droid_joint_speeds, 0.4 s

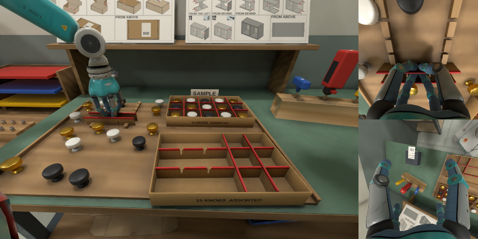R joints 130 21 -95 59 -69 103 147, 496 -42 449, 24 -34 -91, 4 94 -34, 126, tips 0 -73 123, 72 0 123, 0 72 123, -72 0 123. L joints 62 91 -95 107 -92 51 19, 356 492 36, 1 0 -100, 99 -17 1, 4, tips 0 11 122, 10 0 123, 0 -7 123, -7 0 123. Torso joints 471. Base. Head 37 32. Camera 148 54 286, 68 51 -53, 60 -80 0

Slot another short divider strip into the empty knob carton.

[0.00, 0.00, 0.00, 0.00, 0.00, 0.00, 0.00, 0.00, 0.000, 0.000, 0.000, 0.000, 0.000, 0.000, 0.000, 0.000, 0.000, 0.000, 0.000, 0.000, 0.09, 0.13, 0.07, 0.10, 0.09, 0.15, -0.06, 1.00, 0.000, 0.000, 0.000, 0.000, 0.000, 0.000, 0.000, 0.000, 0.000, 0.000, 0.000, 0.000, 0.000, 0.000, 0.000, 0.000, 0.00, 0.00]
